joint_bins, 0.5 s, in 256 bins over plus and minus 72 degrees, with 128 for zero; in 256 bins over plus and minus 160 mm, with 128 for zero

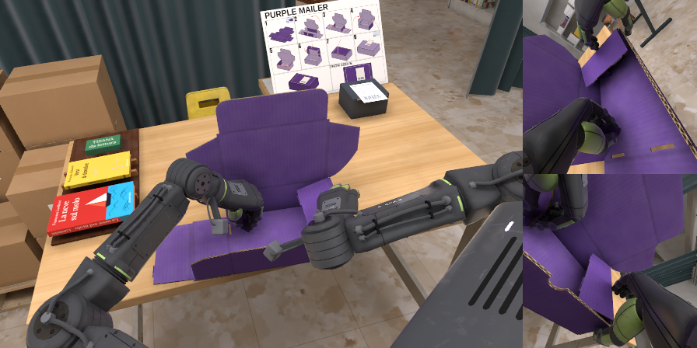R joints 105 -6 -96 100 50 -112 88, 455 63 877, 33 -41 -85, 94 8 32, 75, tips 15 3 124, 13 95 123, 2 92 125, -12 91 122, -27 92 108. L joints 75 63 -63 100 94 -68 -34, 507 270 827, 18 11 -98, -43 90 2, 0, tips 15 -40 124, 24 -56 126, 4 -50 124, -12 -49 120, -24 -50 108. Torso joints 226. Base. Camera -73 186 1461, 76 5 -64, 1 -100 -6

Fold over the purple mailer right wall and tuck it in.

128 125 126 127 125 120 138 189 128 128 128 129 129 129 128 128 129 128 128 127 128 129 127 128 128 128 127 128 128 127 0 128 128 128 128 128 128 128 128 128 128 128 128 128 129 128 128 128 128 128
